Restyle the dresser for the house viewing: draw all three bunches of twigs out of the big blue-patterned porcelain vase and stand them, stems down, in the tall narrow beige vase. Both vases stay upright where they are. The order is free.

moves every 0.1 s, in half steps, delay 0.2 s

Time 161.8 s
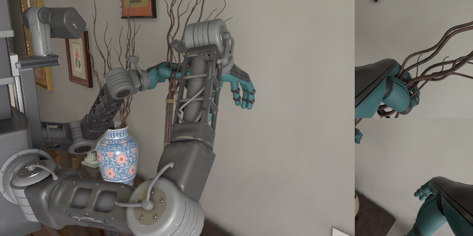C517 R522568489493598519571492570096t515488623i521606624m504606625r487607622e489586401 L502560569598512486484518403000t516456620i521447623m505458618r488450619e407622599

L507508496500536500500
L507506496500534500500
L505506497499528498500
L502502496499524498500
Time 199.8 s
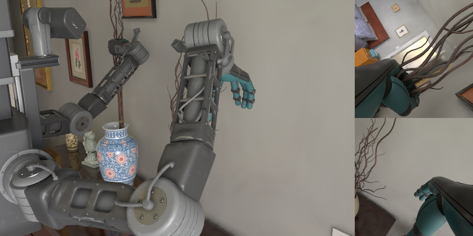C517 R522568489493598519571492570096t515488623i521606624m504606625r487607622e489586401 L434546704511494599599496489000t515458620i520447623m504453622r488439620e400608609

L501394490502514499500
L505402481500518500500
L511414466500526500500
L515446450501532502500
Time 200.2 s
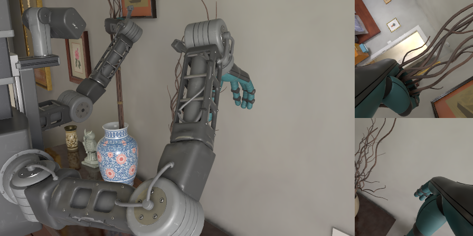C517 R522568489493598519571492570096t515488623i521606624m504606625r487607622e489586401 L434524701521492597598497478000t516458620i520447623m504453622r488439620e402596609

L520478435501536502500
L524504429501538502500e497562502
L523510427501538502500e489554509
L521510428501536502500e492550502
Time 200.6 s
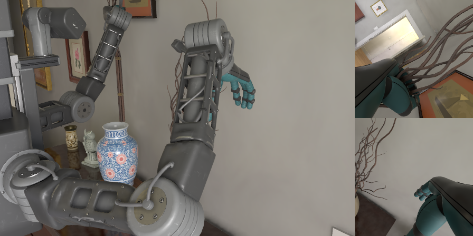C517 R522568489493598519571492570096t515488623i521606624m504606625r487607622e489586401 L439515689544492589590498456000t516458620i520447623m504453622r488439620e404596607

L525512428501536502500e500546493
L524512429499538503500e496536498
L524512429499538503500e490528503
L524510429501538502500e492524502
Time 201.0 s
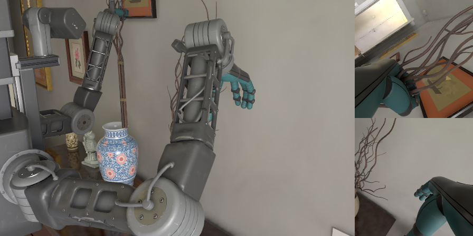C517 R522568489493598519571492570096t515488623i521606624m504606625r487607622e489586401 L445517673566492575575500434000t516458620i520447623m504453622r488439620e403607607

L526512429501538502500e500526493
L525512430499538503500e504520491
L524510429498538501500e494516501
L525510430500538500500e488512507
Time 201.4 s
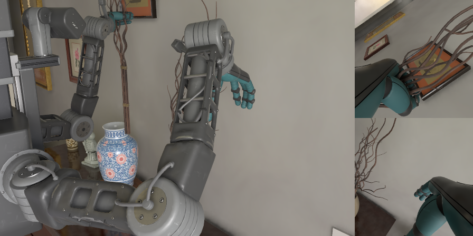C517 R522568489493598519571492570096t515488623i521606624m504606625r487607622e489586401 L450520658584492554554501416000t516458620i520447623m504453622r488439620e402613607

L525510430501538502500
L526512429501538502500
L526512429501538502500e496512500
L527510431499538503500e489506509
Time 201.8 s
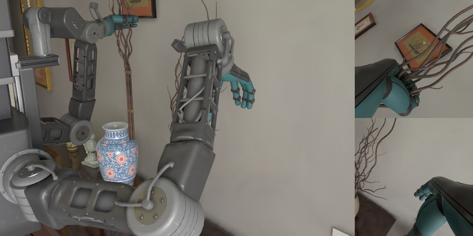C517 R522568489493598519571492570096t515488623i521606624m504606625r487607622e489586401 L456522642595493529529502404000t516458620i520447623m504453622r488439620e401617607

L526510432499538503500i500511495r500501500e497508499
L529512430501538502500e496506500
L529512430501538502500e490508506
L527510431501538502500i500509496r500501500e497508499
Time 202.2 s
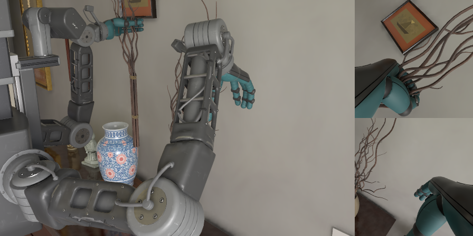C517 R522568489493598519571492570096t515488623i521606624m504606625r487607622e489586401 L462524626600494502502502400000t516458620i520447623m504453622r488439620e401619606

L527510431501538502500e509510488
L527512431501538502500e503508494
L529512430501538502500e493504504
L529510430501538502500e497502502
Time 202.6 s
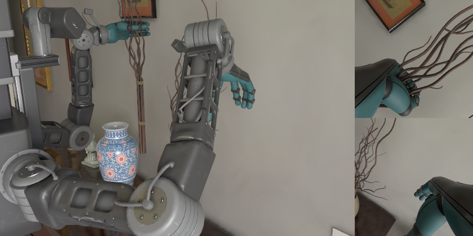C517 R522568489493598519571492570096t515488623i521606624m504606625r487607622e489586401 L468527610597495475475503403000t516458620i520447622m504453622r488440620e400621605

L529510430499538503500e496500505
L531512429499538503500e496498505
L530510432501538502500
L530512432500538500500e508502491
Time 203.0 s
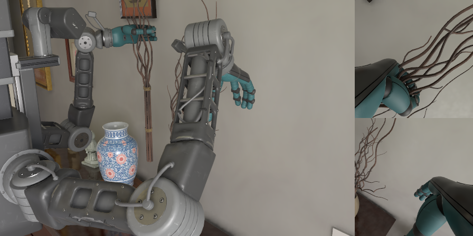C517 R522568489493598519571492570096t515488623i521606624m504606625r487607622e489586401 L474529594586497450450503414000t516458620i520447622m504453622r488440620e400622606

L530510432500536500500e502498499
L528510440501532502500e505496497
L522508450501528502500e507494496
L518506460500522500500t502480490i500509497m500504498e501494502
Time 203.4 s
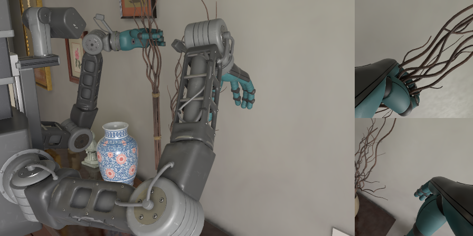C517 R522568489493598519571492570096t515488623i521606624m504606625r487607622e489586401 L480532579570498429429503430000t516458620i520447622m504453622r488440620e400622605

L512504472500514500500e493490511
L507504484500508500500
hold
hold
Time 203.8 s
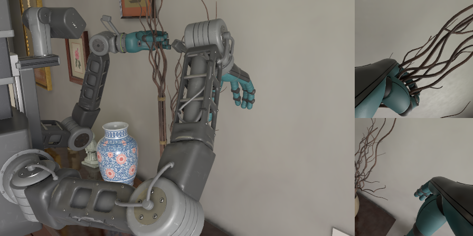C517 R522568489493598519571492570096t515488623i521606624m504606625r487607622e489586401 L483533571559498420420503441000t516458620i521447623m504454622r488440620e401621605

hold
L499504498502502499500
L497508495501506495500
L495512491502508492500
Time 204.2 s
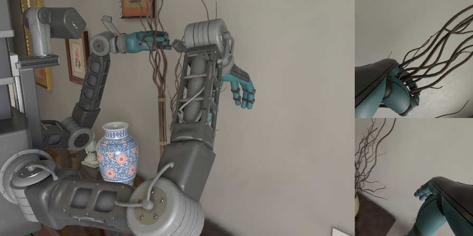C517 R522568489493598519571492570096t515488623i521606624m504606625r487607622e489586401 L483533571559498419419503441000t516458620i521447623m504454622r488440620e401621605

L496514489501510490500
L497512490500508493500
L497510495501506495500
L497504499501504497500
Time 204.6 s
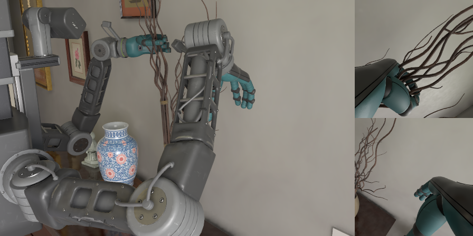C517 R522568489493598519571492570096t515488623i521606624m504606625r487607622e489586401 L482536569554496416416508446000t516458620i521447623m504454622r488440620e400625604

L500502500
hold
hold
L498514501501500497500
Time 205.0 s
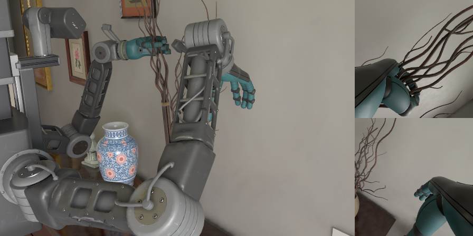C517 R522568489493598519571492570096t515488623i521606624m504606625r487607622e489586401 L482537568552495414415510448000t516457620i521447623m504454622r488440620e399627603

L498532501500502496500
L501552502
L505562501
L508570502
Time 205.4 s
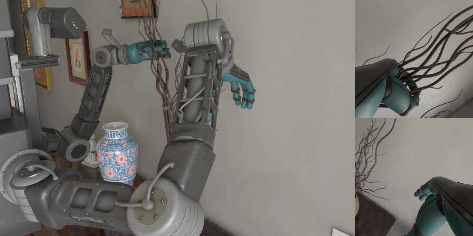C517 R522568489493598519571492570096t515488623i521606624m504606625r487607622e489586401 L481541568551494414415511449000t516457620i521447623m504454622r488440620e398630603

L508572502i499510496r500499501
L506576503
L506580503
L506584503r500502500
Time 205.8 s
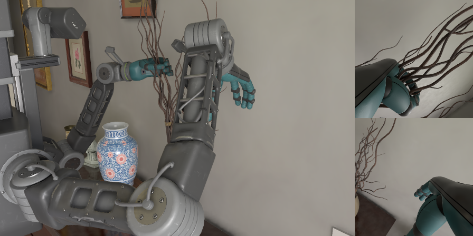C517 R522568489493598519571492570096t515488623i521606624m504606625r487607622e489586401 L483555569551494414415512449000t516457620i521447623m504454622r488439621e393641600

L505584504
L500584507
L497584511
L495582512499500498500
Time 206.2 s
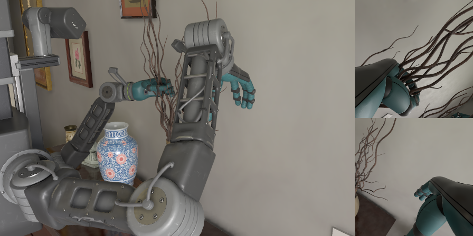C517 R522568489493598519571492570096t515488623i521606624m504606625r487607622e489586401 L484573570551494414415512449000t516457620i521447623m504454622r488440621e384652596

L495576512
L497570511499500498500
L499562510
L501552506
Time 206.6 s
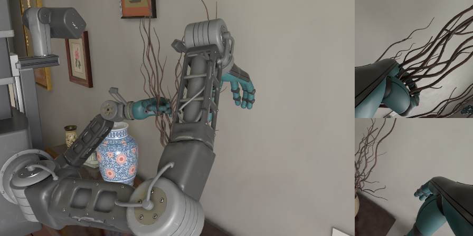C517 R522568489493598519571492570096t515488623i521606624m504606625r487607622e489586401 L483589573551493414415512449000t516457620i521447623m504454622r488440621e374660591

L501540502
L503530501
L503524501
L501514502
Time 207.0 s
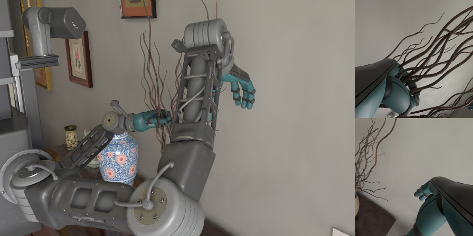C517 R522568489493598519571492570096t515488623i521606624m504606625r487607622e489586401 L484599574551492414415513448000t516457620i521447623m504454622r488440621e369664588

L500508500
hold
hold
L500506500498500501500t501485494i499508497r500501500
Lt500495498i500503499m500501499
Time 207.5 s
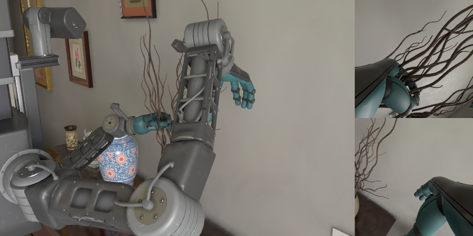C517 R522568489493598519571492570096t515488623i521606624m504606625r487607622e489586401 L484601574551493414415513449000t516457620i521447623m504454622r488441621e368665587

Lt500501500i500499500m500499500r500499500
Lt500502500i500497500m500496500r500496500
Lt500504500i500495501m499494501r500494500
Lt499520502i500479501m498471503r500488500
Lt499535503i500470502m500470503r500483501
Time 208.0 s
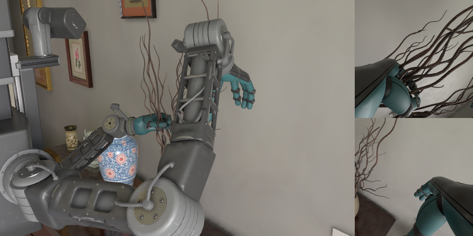C517 R522568489493598519571492570096t515488623i521606624m504606625r487607622e489586401 L484602574551493414415513448000t517461621i521444623m504452622r487438621e367665587

Lt499527503i500477501m500478502
Lt499512501i500490500m502487500r500488500
Lt499500500m501493500
Li500501500
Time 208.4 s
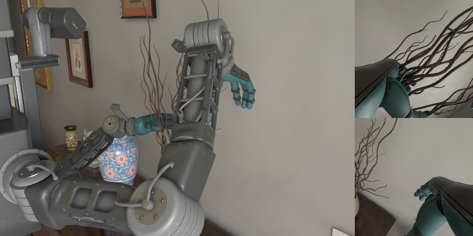C517 R522568489493598519571492570096t515488623i521606624m504606625r487607622e489586401 L484602574551492414415512448057t515491624i521416625m503423625r487421622e367666587

Lt500499500
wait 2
L494500513t500510500i500489500m500489500r500490500
L485500527
L476500542i500492500
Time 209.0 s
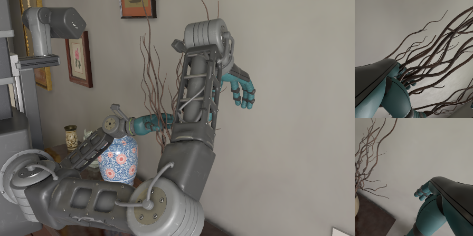C517 R522568489493598519571492570096t515488623i521606624m504606625r487607622e489586401 L484602574551492414415512448058t515490624i521417625m504417625r487416622e367666587

L471500549
L469500555
L468498557
L467498556
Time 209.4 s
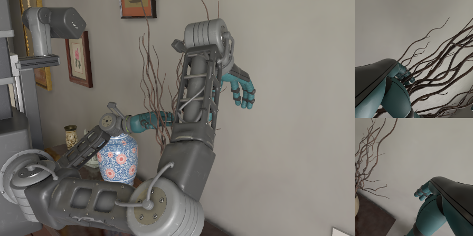C517 R522568489493598519571492570096t515488623i521606624m504606625r487607622e489586401 L479602581551492414415512448078t515500624i521406625m504406625r487406622e364665589

L467500556
L464500562
L461500569
L462498566
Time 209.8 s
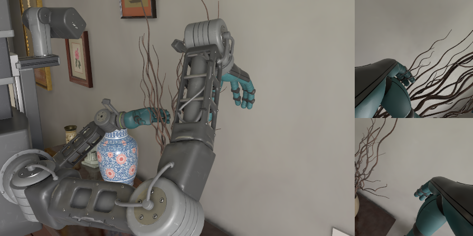C517 R522568489493598519571492570096t515488623i521606624m504606625r487607622e489586401 L472602593551492414415512448079t515500624i521406625m504406625r487406622e359664593

L466500557
L474500543
L483500531
L493500516
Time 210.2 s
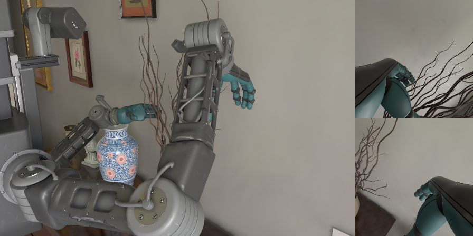C517 R522568489493598519571492570096t515488623i521606624m504606625r487607622e489586401 L465602606551492414415512448079t515500624i521406625m504406625r487406622e355662596

hold
L500500500
hold
hold
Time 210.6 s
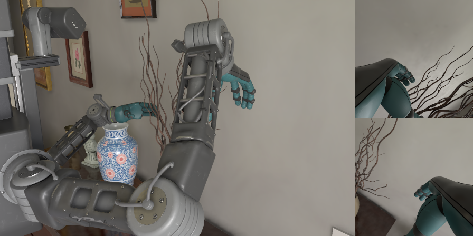C517 R522568489493598519571492570096t515488623i521606624m504606625r487607622e489586401 L462602610551492414415512449079t515500624i521406625m504406625r487406622e355661597

hold
hold
hold
hold
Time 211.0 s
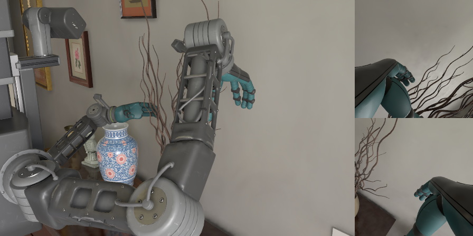C517 R522568489493598519571492570096t515488623i521606624m504606625r487607622e489586401 L462602611551492414415512449079t515500624i521406625m504406625r487406622e355661597

hold
hold
hold
hold
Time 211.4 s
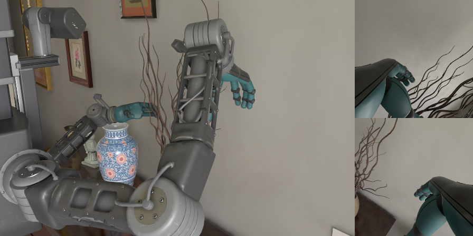C517 R522568489493598519571492570096t515488623i521606624m504606625r487607622e489586401 L462602611551492414415512449079t515500624i521406625m504406625r487406622e355661597

done
